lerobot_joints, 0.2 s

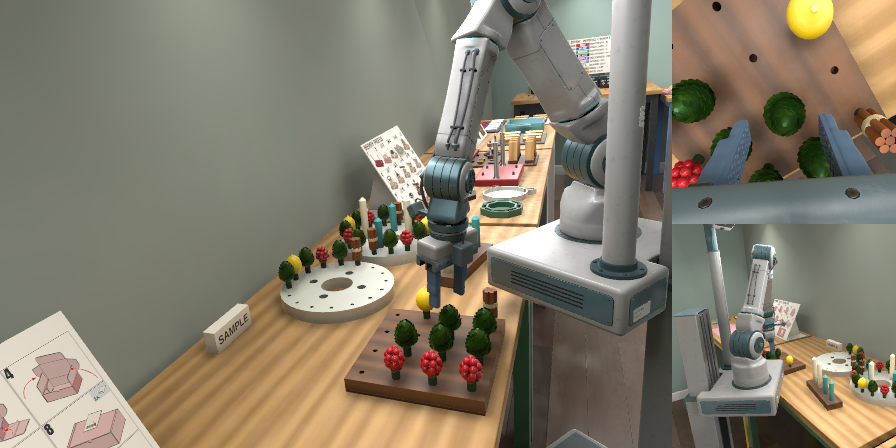R joints -67 27 25 126 -31 33 110, 95 398 123, 9 0 -100, 9 -100 0, 55. Torso joints 613. Base. Camera -549 968 559, 83 -46 -31, -52 -85 -12
{"j1.pos": -66.6, "j2.pos": 26.8, "j3.pos": 24.8, "j4.pos": 126.0, "j5.pos": -30.7, "j6.pos": 32.8, "j7.pos": 110.2, "grip.pos": 50, "t1.pos": 612.5, "forward.pos": 0.0, "left.pos": 0.0, "turn_left.pos": 0.0}

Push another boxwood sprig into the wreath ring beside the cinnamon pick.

{"j1.pos": -69.3, "j2.pos": 29.9, "j3.pos": 21.8, "j4.pos": 126.4, "j5.pos": -33.7, "j6.pos": 29.4, "j7.pos": 113.3, "grip.pos": 50, "t1.pos": 612.5, "forward.pos": -0.1, "left.pos": 0.0, "turn_left.pos": 0.0}
